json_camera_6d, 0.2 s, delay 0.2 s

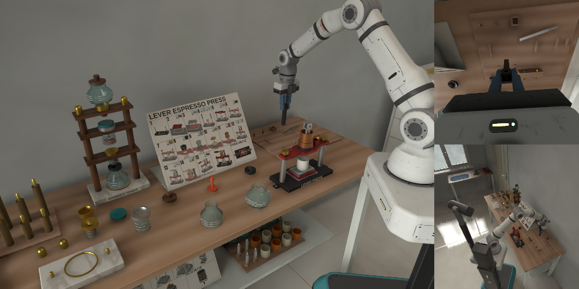R 308 -172 1447, 2 88 48, 85 -27 46, 20. Base. Camera 717, -2 -88 -47
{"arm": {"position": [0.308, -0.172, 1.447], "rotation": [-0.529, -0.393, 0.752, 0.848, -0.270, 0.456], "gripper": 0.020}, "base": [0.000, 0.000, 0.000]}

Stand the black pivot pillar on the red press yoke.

{"arm": {"position": [0.332, -0.157, 1.345], "rotation": [-0.528, -0.388, 0.755, 0.849, -0.269, 0.455], "gripper": 0.015}, "base": [0.000, 0.000, 0.000]}
